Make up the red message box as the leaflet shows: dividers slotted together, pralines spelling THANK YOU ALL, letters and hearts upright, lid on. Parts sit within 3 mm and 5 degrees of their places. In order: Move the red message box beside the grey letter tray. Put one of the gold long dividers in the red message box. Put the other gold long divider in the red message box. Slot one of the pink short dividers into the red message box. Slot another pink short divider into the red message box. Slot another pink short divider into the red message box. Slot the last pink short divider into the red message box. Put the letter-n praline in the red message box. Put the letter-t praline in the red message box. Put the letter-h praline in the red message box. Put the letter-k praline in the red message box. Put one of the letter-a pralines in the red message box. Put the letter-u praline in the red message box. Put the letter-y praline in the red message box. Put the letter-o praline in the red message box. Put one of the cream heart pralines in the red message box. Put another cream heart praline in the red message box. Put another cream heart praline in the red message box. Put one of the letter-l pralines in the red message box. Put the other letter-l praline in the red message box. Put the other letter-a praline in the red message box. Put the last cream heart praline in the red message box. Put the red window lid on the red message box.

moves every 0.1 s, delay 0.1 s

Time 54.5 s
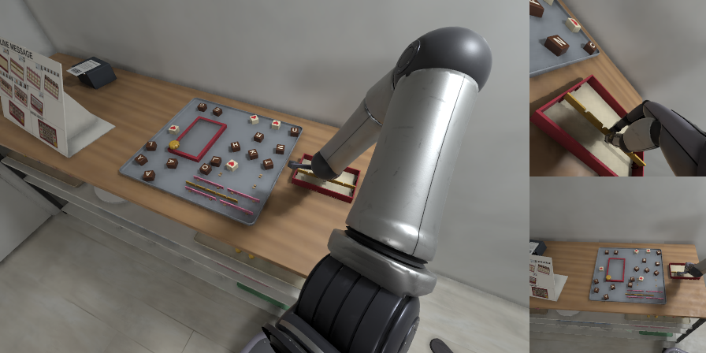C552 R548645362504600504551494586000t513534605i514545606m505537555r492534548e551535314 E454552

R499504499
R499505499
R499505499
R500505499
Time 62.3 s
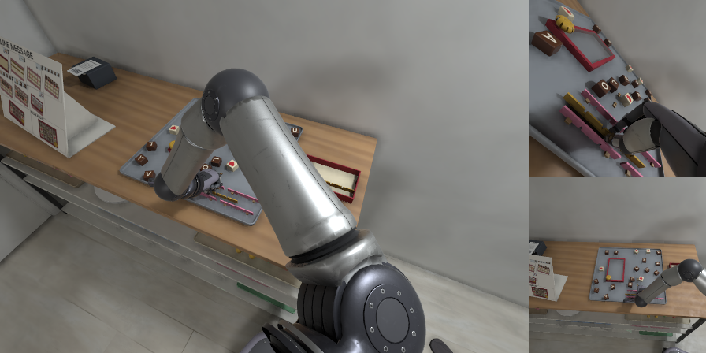C552 R462649353505600508550491586000t512533604i514544605m506537560r492534553e492548316 E454552

R500492499t501508498r500500498
R500487499m500500497r500500498
R501478499e511487500
R502473499
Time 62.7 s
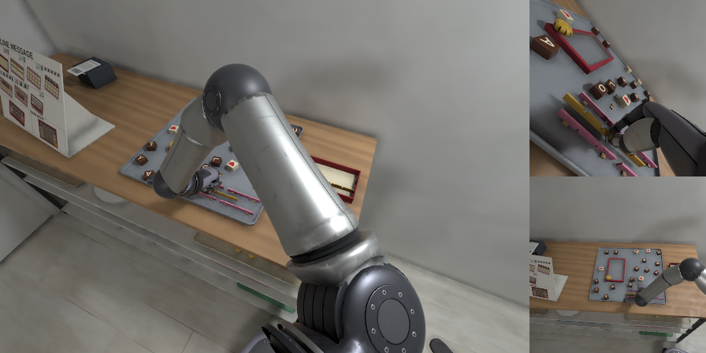C552 R462646353505600508550491586000t512534605i514544606m506537557r492534551e493546316 E454552

R502478499m500500499r500501499
hold
hold
hold
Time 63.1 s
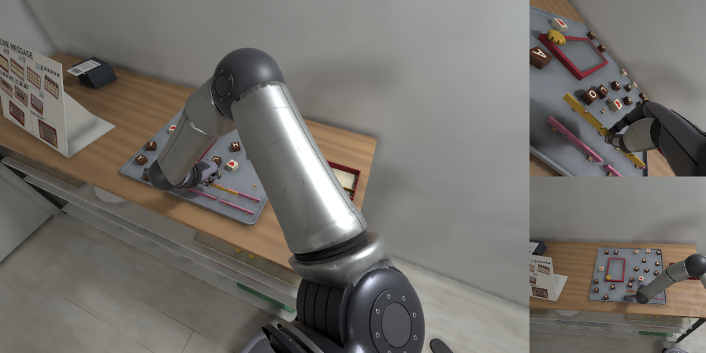C552 R462639353505600508550491586000t512534605i514544606m506537555r492535550e497541316 E454552

R509490501
R520483503
R536484506
R549492508
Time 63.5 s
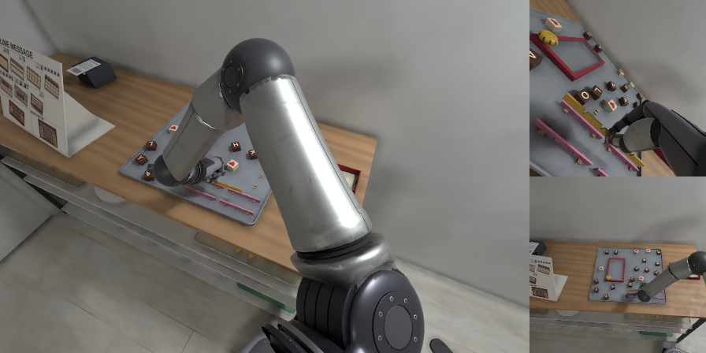C552 R467636354505600508550491586000t512534605i514544606m506537555r492535550e500538316 E454552

R559497510e543488506
R562499511
R564499511
R564500511500500500500
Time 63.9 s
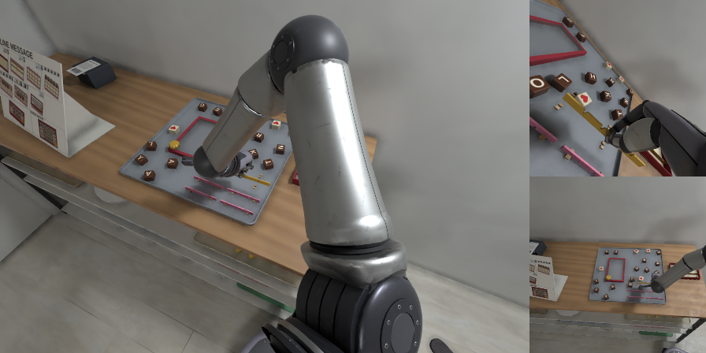C552 R488635358504600508550491586000t512534605i514544606m506537555r492535550e514533317 E454552

R564500510
R564500511e546495495
R564499511
R564499511
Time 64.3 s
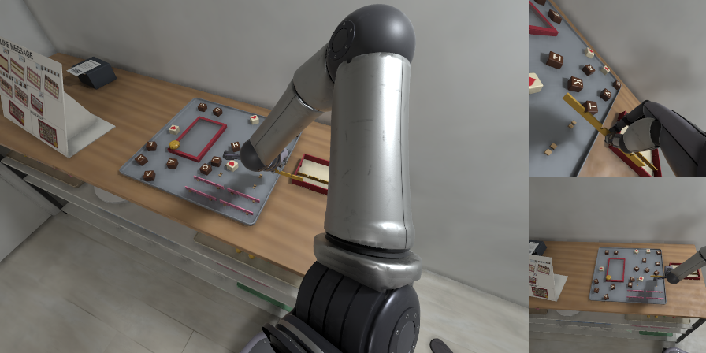C552 R511635363504600508550491586000t512534605i514544606m506537555r492535550e530530316 E454552

R564499511
R562500511
R558500510e514495491
R551501509e508497494
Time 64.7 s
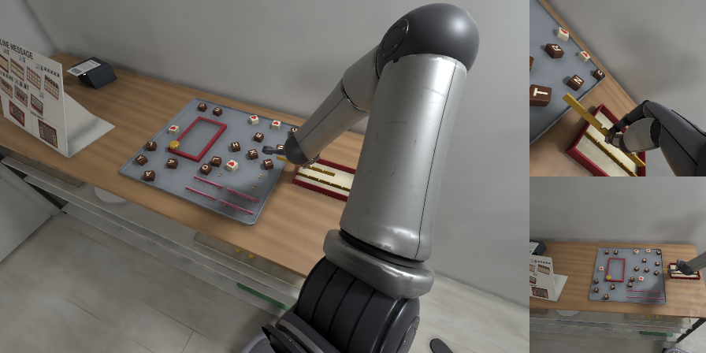C552 R534635367504600508550492586000t512534605i514544606m506537555r492535550e543529313 E454552

R541506507e509504499
R530513505
R520515503
R512513502
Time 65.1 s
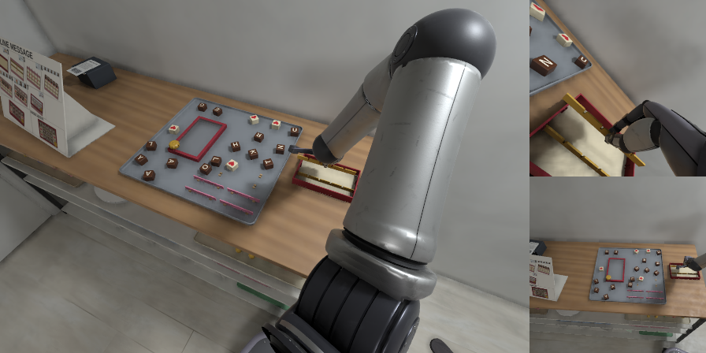C552 R549638370504600508550491586000t512534605i514544606m506537555r492535550e548530312 E454552

R507507501
R503504500
hold
R500500500
